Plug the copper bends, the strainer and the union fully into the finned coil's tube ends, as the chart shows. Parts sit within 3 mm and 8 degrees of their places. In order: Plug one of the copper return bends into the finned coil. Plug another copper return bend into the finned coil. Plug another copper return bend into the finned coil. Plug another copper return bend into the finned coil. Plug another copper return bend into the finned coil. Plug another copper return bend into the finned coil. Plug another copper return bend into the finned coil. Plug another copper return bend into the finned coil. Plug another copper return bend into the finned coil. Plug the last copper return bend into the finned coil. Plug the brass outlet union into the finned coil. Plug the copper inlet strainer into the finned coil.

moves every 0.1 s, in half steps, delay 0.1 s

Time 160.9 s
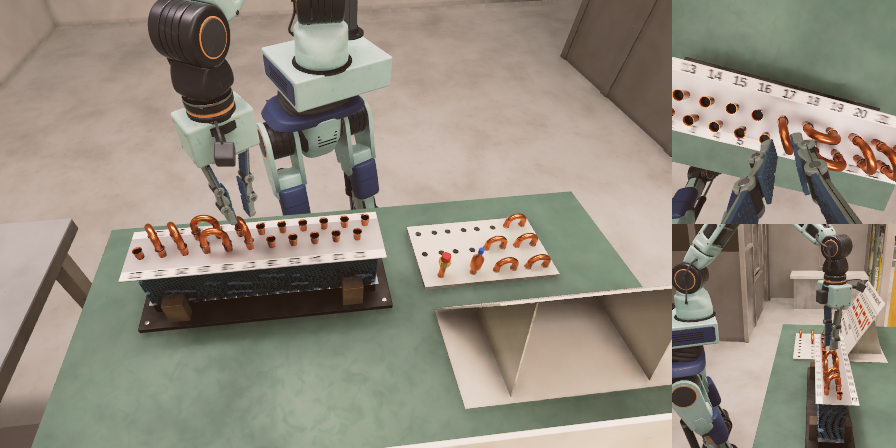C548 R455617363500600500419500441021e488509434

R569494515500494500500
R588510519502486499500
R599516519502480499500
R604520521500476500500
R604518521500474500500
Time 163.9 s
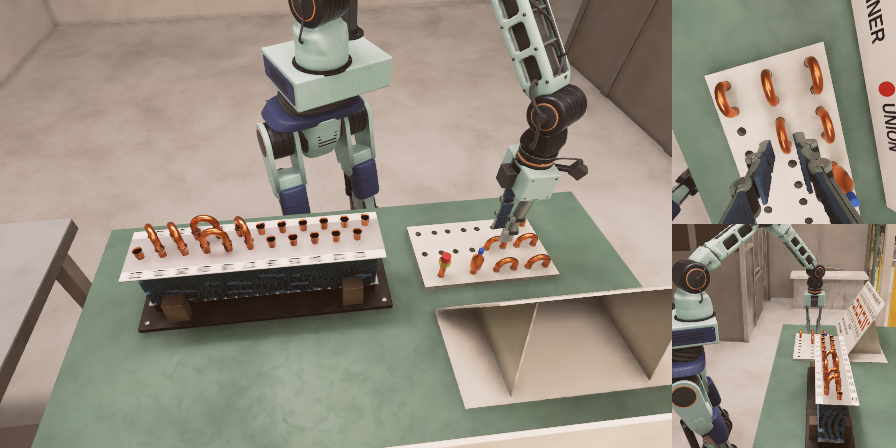C548 R583661389500600500511500401027e543531440

hold
R500506500
R498514501
R498520501
R500522500
R500522500
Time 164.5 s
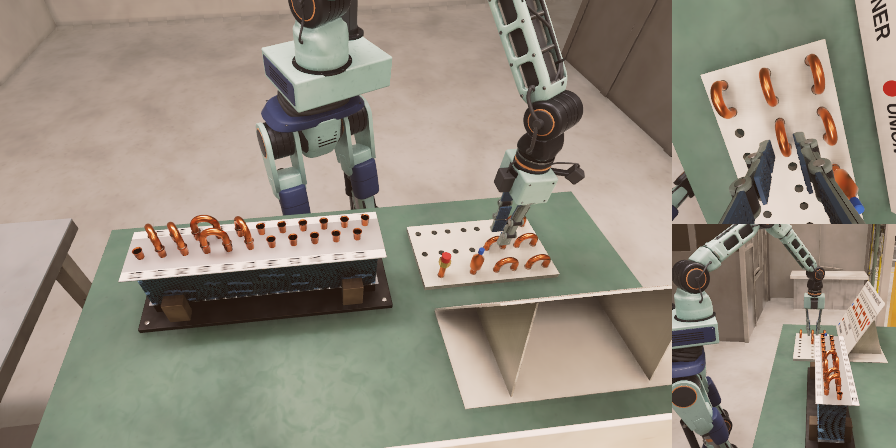C548 R583664389500600500511500401027e544533438

R500518500500500500483
R500512500
hold
R501502502
hold
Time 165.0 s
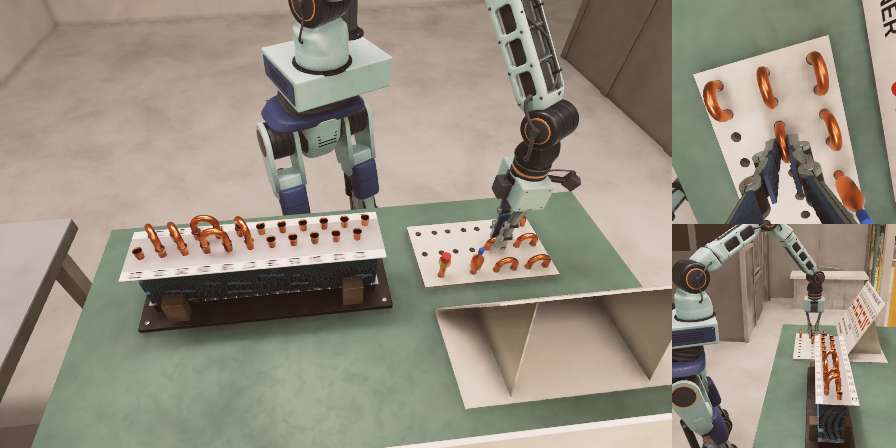C548 R583667389500600500511500401012e544535438

hold
hold
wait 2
R500490500
R497476499
R493456498
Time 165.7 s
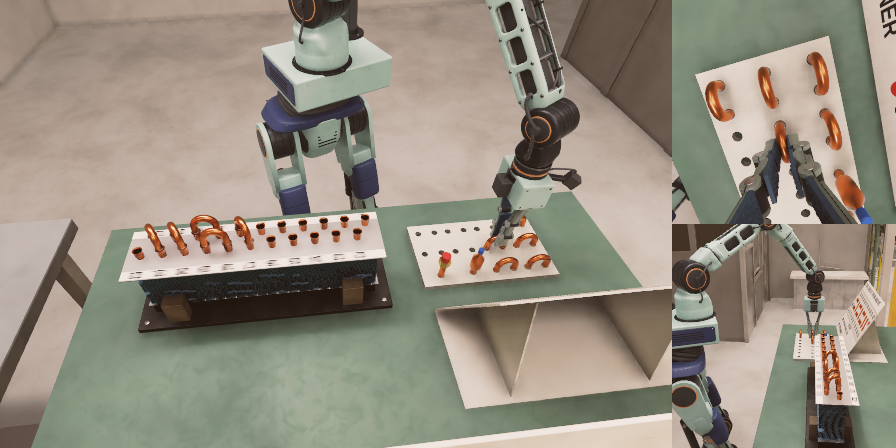C548 R583665389500600500511500401012e544533439

R483440495
R459432492
R432432489
R416434486
R411436484e434446505
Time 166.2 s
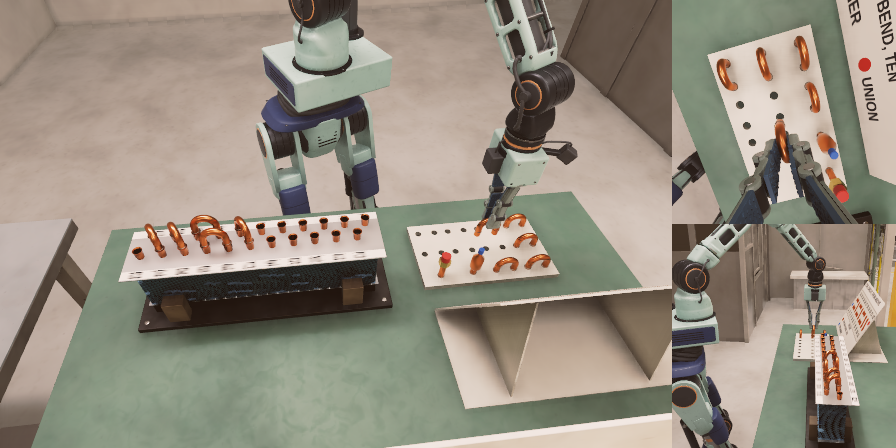C548 R572649387500600499511499401012e536522442

R411438484
R410436482
R413438483
R411436484
R411438484
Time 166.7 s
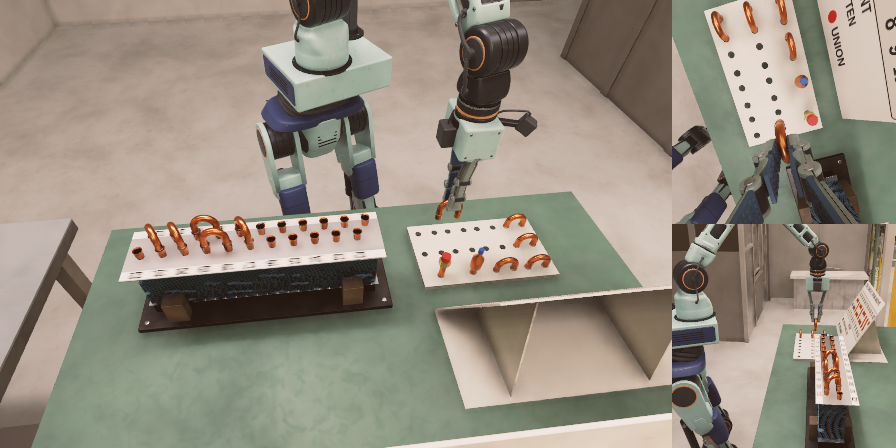C548 R547632383500600500511500401012e519509445

R409438485
R406442483
R406448482
R401462481500500500500
R394474479
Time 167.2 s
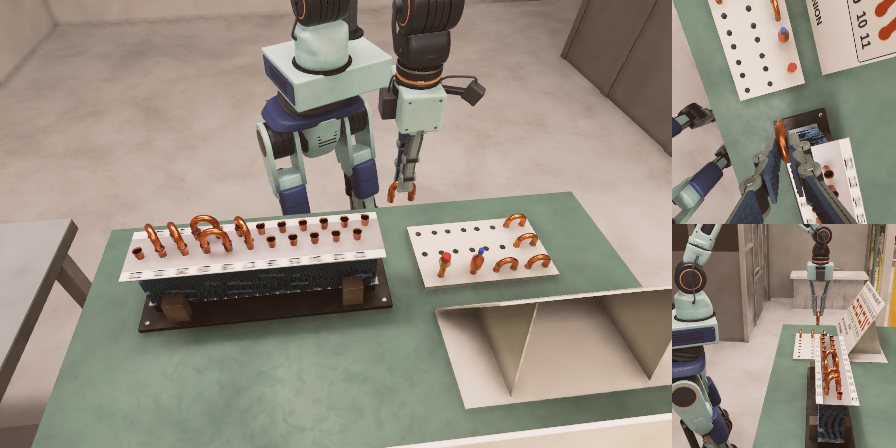C548 R518615378500600499511499401012e503500452

R393482482
R392482480
R394482479
R392482480
R392482480
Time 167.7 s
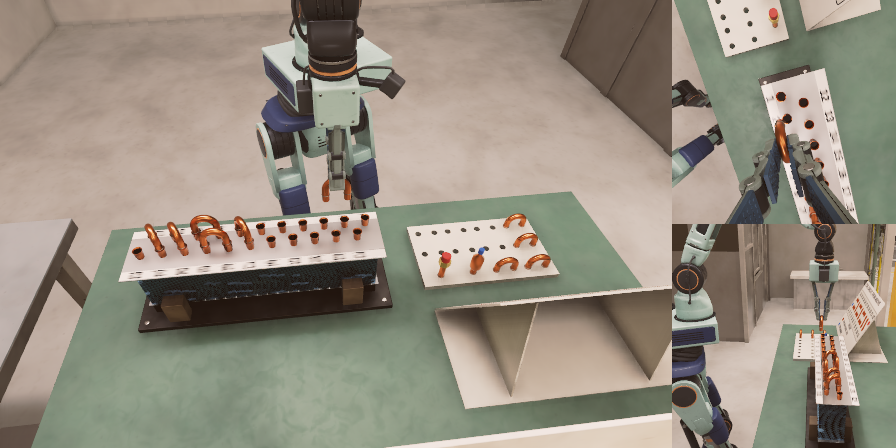C548 R492610373500600500511500401012e495499451

R396484479
R408492481
R424504485
R450530493
R475552496
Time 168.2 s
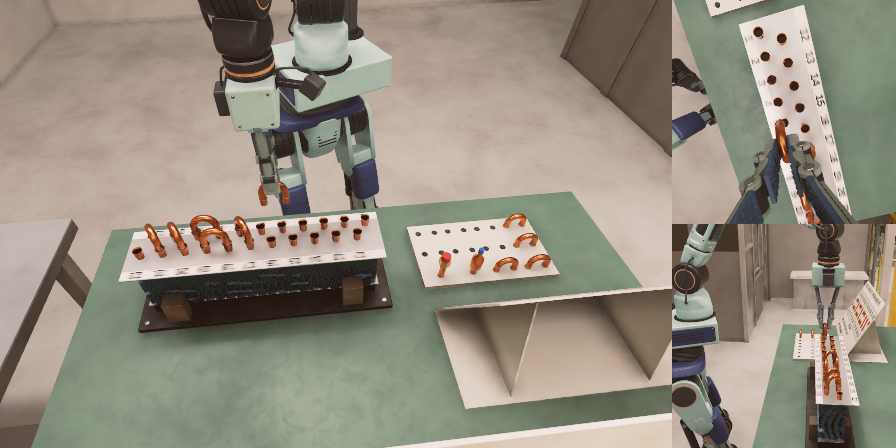C548 R467609369500600500511500401012e488501446

R493554498
R497540499
R500520500
hold
hold
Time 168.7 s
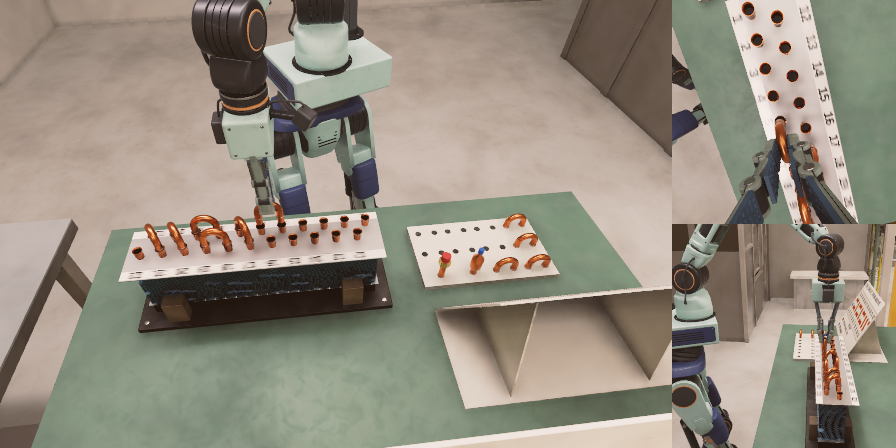C548 R465619368500600500511500401012e487504441

hold
R500500500500500500494
R500504500500500500494
R500508500500500500494
R500510500
R500510500
